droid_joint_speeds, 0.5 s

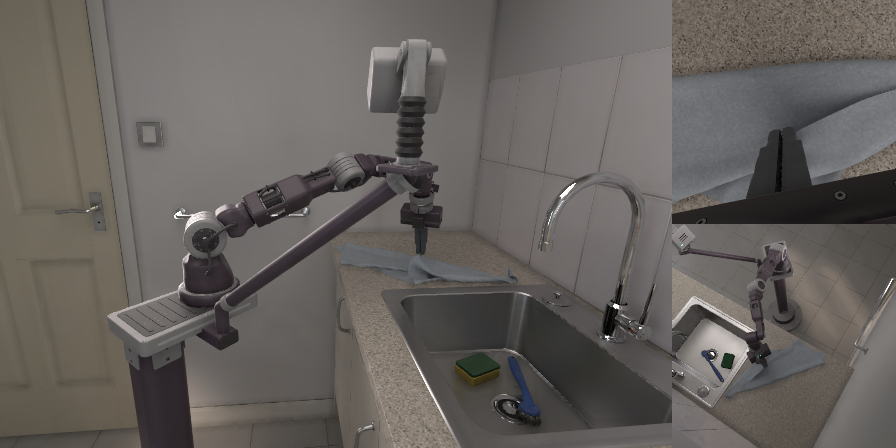R joints 33 66 47 43 -37 67 -18, 697 -215 982, 28 7 -96, 24 -97 0, 2. Camera -315 -684 1359, 76 60 -27, 62 -78 2

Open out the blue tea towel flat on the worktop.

[0.12, -0.21, -0.04, 0.12, -0.03, 0.24, -0.21, 1.00]
